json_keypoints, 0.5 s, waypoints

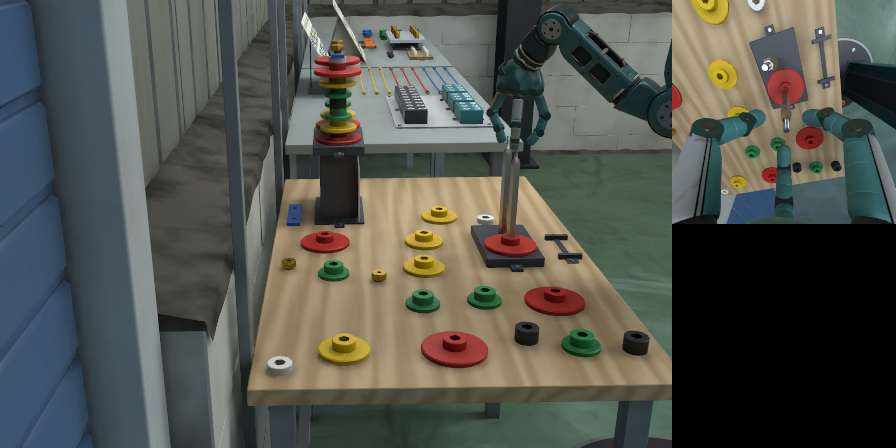R 383 -89 256, 1 1 -100, -85 52 0, 51, tips 0 -34 153, 29 17 152, -29 17 152. Base. Camera 351 1512 650, 23 -91 -35, -97 -25 -1
{"arm": {"points": [382.3, -89.4, 376.3, 413.4, -107.1, 256.5, 353.2, -70.3, 256.2], "thumb": [0.0, -33.6, 152.5], "index": [29.0, 16.7, 152.3], "middle": [-29.1, 16.8, 152.3]}, "base": [0.0, 0.0, 0.000]}

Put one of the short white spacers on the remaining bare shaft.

{"arm": {"points": [430.2, -187.8, 378.3, 455.4, -211.6, 258.1, 405.2, -162.3, 258.4], "thumb": [0.0, -33.7, 152.5], "index": [29.1, 16.7, 152.3], "middle": [-29.3, 16.8, 152.3]}}
